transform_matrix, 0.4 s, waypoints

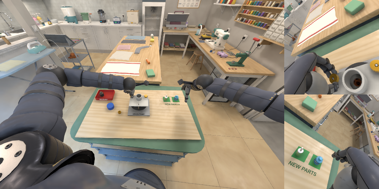R 671 -72 168, 0 0 -100, 97 24 0, 96, tips 15 -12 123, 21 106 124, 4 106 125, -13 107 122, -28 104 102. L 550 287 133, 0 -1 -100, -81 -59 0, 15, tips 15 -32 123, 24 -63 125, 6 -62 124, -9 -40 58, -21 -41 53. Base. Head 22 46. Camera 125 30 647, 65 26 -72, 38 -93 0
right matrix: -0.244 0.970 0.002 0.671 0.970 0.244 -0.005 -0.072 -0.005 0.001 -1.000 0.168; gripper: 0.096; thumb: 0.015 -0.012 0.123; index: 0.021 0.106 0.124; middle: 0.004 0.106 0.125; ring: -0.013 0.107 0.122; little: -0.028 0.104 0.102
left matrix: 0.586 -0.810 0.002 0.550 -0.810 -0.586 -0.010 0.287 0.009 0.004 -1.000 0.133; gripper: 0.015; thumb: 0.015 -0.032 0.123; index: 0.024 -0.063 0.125; middle: 0.006 -0.062 0.124; ring: -0.009 -0.040 0.058; little: -0.021 -0.041 0.053
base: 0.000 0.000 0.000
head: 0.385 0.799

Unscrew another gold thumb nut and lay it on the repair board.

right matrix: -0.244 0.970 0.002 0.671 0.970 0.244 -0.005 -0.072 -0.005 0.000 -1.000 0.167
left matrix: 0.998 -0.068 -0.002 0.551 -0.068 -0.998 -0.002 0.287 -0.002 0.002 -1.000 0.133; gripper: 0.000; thumb: 0.017 -0.054 0.115; index: 0.022 -0.051 0.121; middle: 0.006 -0.052 0.120; ring: -0.010 -0.042 0.056; little: -0.021 -0.042 0.051
